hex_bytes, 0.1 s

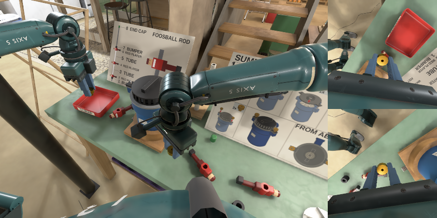R 23 403 234, 0 100 0, -60 0 80, 26. L -262 358 444, 0 100 -1, 9 1 100, 26. Base. Head 11 46. Camera 523, 0 72 70, 100 0 0

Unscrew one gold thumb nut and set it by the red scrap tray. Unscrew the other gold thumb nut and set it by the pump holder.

8217D791D800800800FFF8D67EB8C4800800800FFA800800800800800
